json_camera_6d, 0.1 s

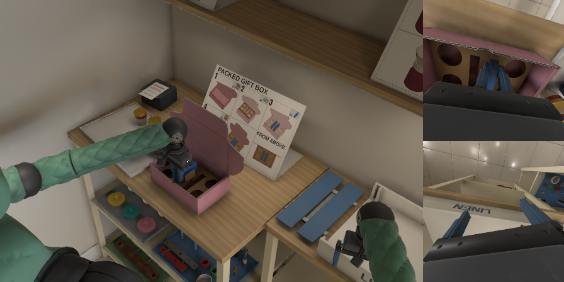R 401 351 1272, -1 76 65, -94 -23 26, 110. L -121 125 1652, 0 76 64, -71 -45 54, 19. Base. Camera 1225, 0 -76 -65
{"right": {"position": [0.401, 0.351, 1.272], "rotation": [-0.351, 0.602, -0.717, -0.937, -0.232, 0.263], "gripper": 0.110}, "left": {"position": [-0.121, 0.125, 1.652], "rotation": [-0.703, 0.457, -0.544, -0.711, -0.454, 0.537], "gripper": 0.019}, "base": [0.000, 0.000, 0.000]}

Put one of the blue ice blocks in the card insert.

{"right": {"position": [0.400, 0.351, 1.272], "rotation": [-0.350, 0.602, -0.717, -0.937, -0.231, 0.263], "gripper": 0.110}, "left": {"position": [-0.123, 0.127, 1.654], "rotation": [-0.703, 0.459, -0.543, -0.711, -0.452, 0.538], "gripper": 0.000}, "base": [0.000, 0.000, 0.000]}
